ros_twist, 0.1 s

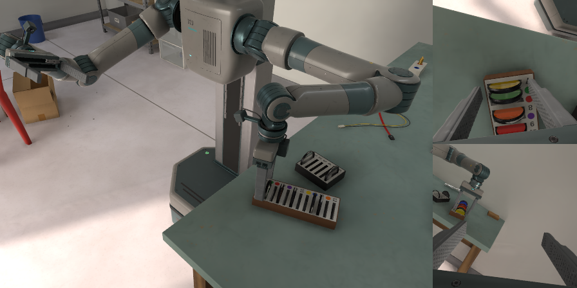R 656 11 281, -13 99 -7, 91 14 40, 128. L 398 518 52, 0 0 -100, -93 -37 0, 78. Camera 949 868 691, -57 -55 -62, -70 72 1

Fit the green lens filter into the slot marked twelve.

right_twist: {linear: {x: 0.000, y: 0.000, z: 0.000}, angular: {x: 0.00, y: 0.00, z: 0.00}}
right_gripper: {position: 0.128}
left_twist: {linear: {x: -0.004, y: 0.008, z: -0.031}, angular: {x: 0.00, y: 0.00, z: 0.00}}
left_gripper: {position: 0.078}
